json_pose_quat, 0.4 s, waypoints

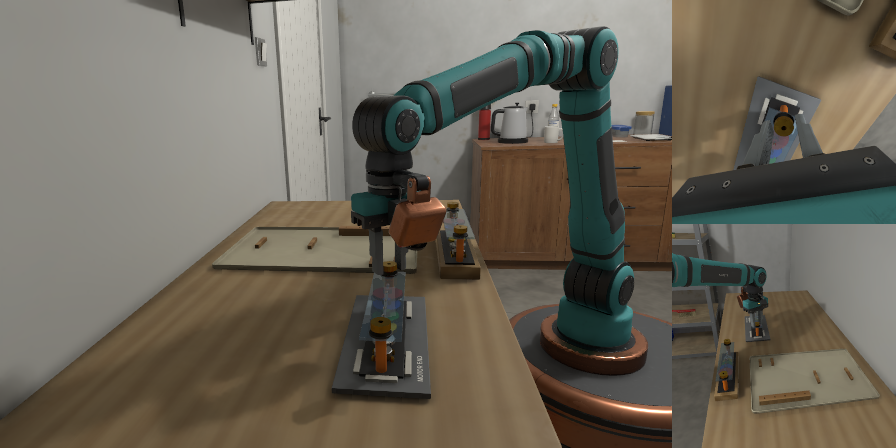R 711 359 884, 0 0 -100, -95 -30 0, 32. Camera 871 1058 1160, -10 -96 -27, -99 12 -5
{"arm": {"position": [0.711, 0.359, 0.884], "rotation": [0.000, 0.806, -0.592, 0.001], "gripper": 0.032}}

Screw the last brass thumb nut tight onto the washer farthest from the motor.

{"arm": {"rotation": [0.002, 0.993, -0.121, 0.000]}}
